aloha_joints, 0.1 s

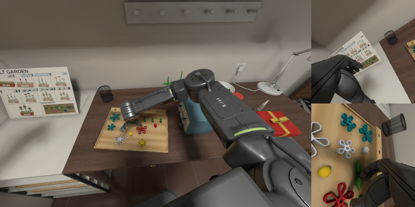R joints 87 20 -113 96 52 -71 60, 519 -63 43, -9 -42 -91, 91 33 -24, 47, tips 12 9 105, 20 69 106, 5 69 106, -9 33 55, -18 33 50. L joints 156 77 -133 119 89 -74 40, 459 337 353, 0 0 -100, -100 0 0, 81, tips 13 10 103, 18 -89 104, 3 -90 105, -11 -90 102, -24 -88 86. Torso joints 669. Base. Head -21 46. Camera 129 -27 590, 65 -25 -72, -35 -93 0
[2.722, 1.346, -2.315, 2.075, 1.545, -1.300, 0.693, 1.00, 0.013, 0.010, 0.103, 0.018, -0.089, 0.104, 0.003, -0.090, 0.105, -0.011, -0.090, 0.102, -0.024, -0.088, 0.086, 1.515, 0.345, -1.970, 1.678, 0.915, -1.247, 1.054, 0.59, 0.012, 0.009, 0.105, 0.020, 0.069, 0.106, 0.005, 0.069, 0.106, -0.009, 0.033, 0.055, -0.018, 0.033, 0.050, 0.669, 0.000, 0.000, 0.000, -0.363, 0.800]

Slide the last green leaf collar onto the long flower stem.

[2.720, 1.349, -2.317, 2.079, 1.541, -1.298, 0.694, 1.00, 0.013, 0.010, 0.103, 0.018, -0.089, 0.104, 0.003, -0.090, 0.105, -0.011, -0.090, 0.102, -0.024, -0.088, 0.086, 1.533, 0.355, -1.979, 1.689, 0.919, -1.235, 1.179, 0.39, 0.012, 0.019, 0.105, 0.020, 0.059, 0.105, 0.005, 0.064, 0.106, -0.009, 0.033, 0.055, -0.018, 0.033, 0.050, 0.671, 0.000, 0.000, 0.000, -0.363, 0.800]
